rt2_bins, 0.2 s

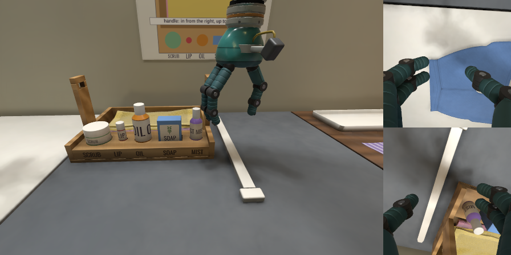R 505 -146 875, -1 1 -100, -28 96 1, 79, tips 0 -49 146, 12 48 147, -12 48 147. L 504 332 971, 0 1 -100, -100 10 0, 49, tips 0 34 146, 12 -32 147, -12 -32 147. Base. Head -9 26. Camera 194 -14 998, 89 -14 -43, -15 -99 0

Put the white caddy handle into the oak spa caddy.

0 131 113 120 128 127 100 94 128 128 128 128 128 128 128 128 128 128 128 128 128 128 128 156 128 128 128 128 128 128 128 128 128 128 128 128 128 128
